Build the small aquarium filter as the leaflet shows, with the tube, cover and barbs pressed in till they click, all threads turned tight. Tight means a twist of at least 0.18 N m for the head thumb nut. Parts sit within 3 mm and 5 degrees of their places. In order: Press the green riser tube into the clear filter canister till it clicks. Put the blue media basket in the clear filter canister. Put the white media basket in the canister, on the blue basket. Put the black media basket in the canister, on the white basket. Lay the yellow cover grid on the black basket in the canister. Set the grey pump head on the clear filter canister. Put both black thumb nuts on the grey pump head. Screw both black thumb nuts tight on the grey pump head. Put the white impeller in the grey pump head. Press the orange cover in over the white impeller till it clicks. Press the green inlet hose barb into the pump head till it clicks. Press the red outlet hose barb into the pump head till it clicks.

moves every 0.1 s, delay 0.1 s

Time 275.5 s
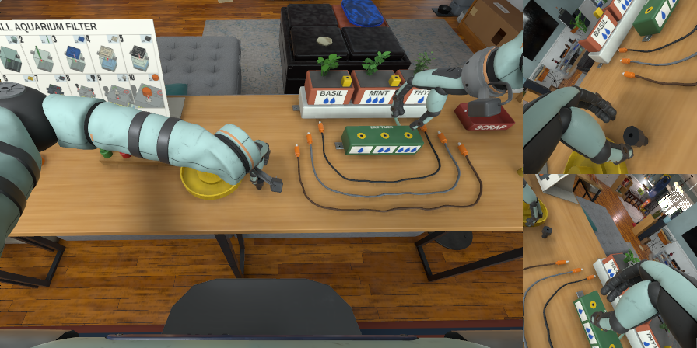C557 R566584328500600500455500589025t512520605i520558606m506558606e629533250 L498621324500600500470500405044t513489605i520433605m505432605e418563301 E500554

L501514498
L500518498
L500520498
L500517497
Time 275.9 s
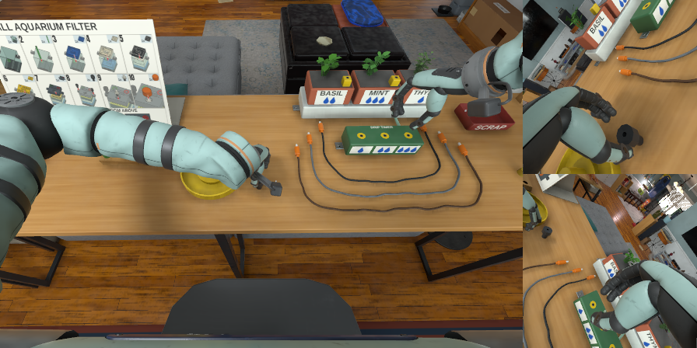C557 R566584328500600500455501589025t512520605i520558606m506558606e629533250 L498628324501600500470500405044t513489605i520433605m505432605e417569300 E500554

L500512497
hold
L501502497
hold
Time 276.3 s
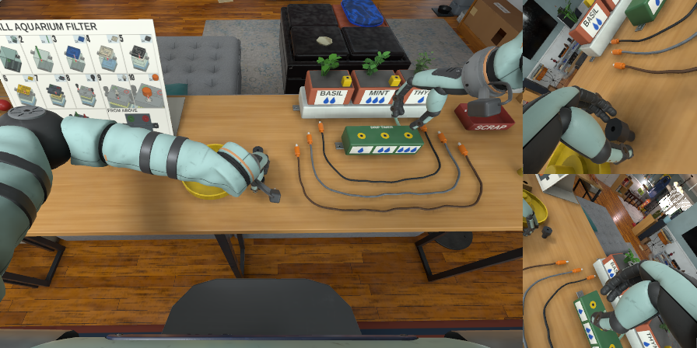C557 R566584328500600500455500589025t512520605i520558606m506558606e629532250 L498632324501600500470500405044t513489605i520433605m505432605e418571299 E500554

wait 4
L501501497
hold
hold
hold
Rt500496500i500505500m500505500 Lt500493500i500505500m500505500
Rt500491500i500510500m500510500
Lt500494500i500505500m500505500
